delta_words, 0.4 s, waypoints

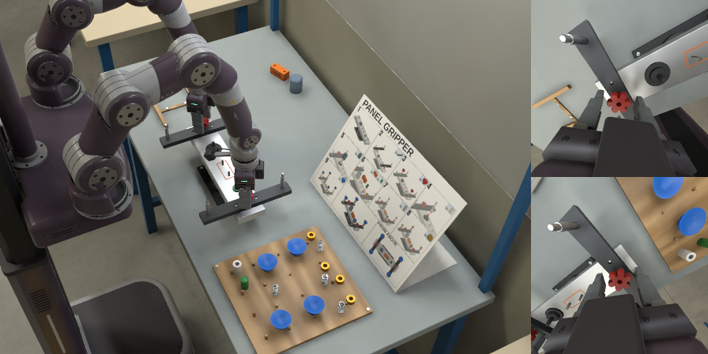R -47 1344 1142, 0 100 0, -3 0 -100, 55. L -176 1342 1413, -1 100 0, -23 0 -97, 55. Base. Camera 1448, 0 74 67, 100 0 0

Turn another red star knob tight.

R right 0 ccw 48 L down 1 ccw 49 B500500500
